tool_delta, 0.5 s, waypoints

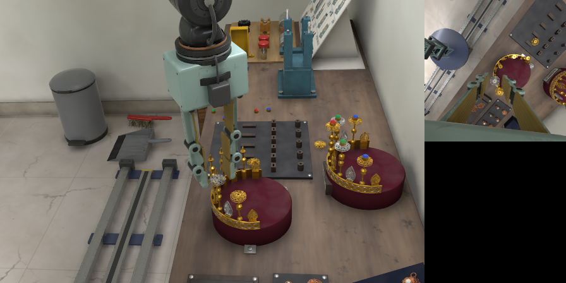R -40 568 726, 0 100 0, 91 0 41, 42. Camera 730, -5 57 82, 100 8 0

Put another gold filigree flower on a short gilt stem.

R536538454503495509500
